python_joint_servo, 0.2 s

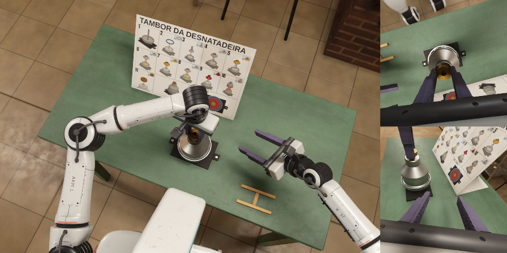R joints 108 71 -113 115 -63 31 -30, 508 -166 137, 43 69 -58, 84 -54 0, 70. L joints 103 11 -86 77 -78 99 -129, 483 18 171, 0 0 -100, 28 96 0, 35. Torso joints 329. Camera 118 -45 1210, 35 7 -93, 21 -98 0
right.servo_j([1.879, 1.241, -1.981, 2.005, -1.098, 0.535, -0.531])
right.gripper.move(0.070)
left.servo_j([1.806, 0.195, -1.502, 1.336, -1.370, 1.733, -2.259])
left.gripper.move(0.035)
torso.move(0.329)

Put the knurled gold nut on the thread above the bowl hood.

right.servo_j([1.879, 1.239, -1.980, 2.003, -1.097, 0.536, -0.531])
left.servo_j([1.794, 0.198, -1.491, 1.337, -1.386, 1.738, -2.697])
left.gripper.move(0.025)
